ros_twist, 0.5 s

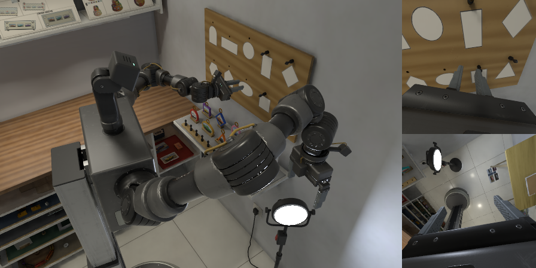R 501 -382 520, 0 0 -100, 0 -100 0, 110. L 652 304 446, 99 12 -12, 7 -94 -33, 28. Base. Camera 31 -828 1209, 27 72 -63, 93 -37 -3

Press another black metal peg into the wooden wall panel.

right_twist: {linear: {x: 0.000, y: 0.000, z: 0.000}, angular: {x: 0.00, y: 0.00, z: 0.00}}
right_gripper: {position: 0.110}
left_twist: {linear: {x: -0.029, y: 0.015, z: -0.080}, angular: {x: -0.07, y: 0.24, z: 0.01}}
left_gripper: {position: 0.028}
cmd_vel: {linear: {x: 0.000, y: 0.000}, angular: {z: 0.000}}
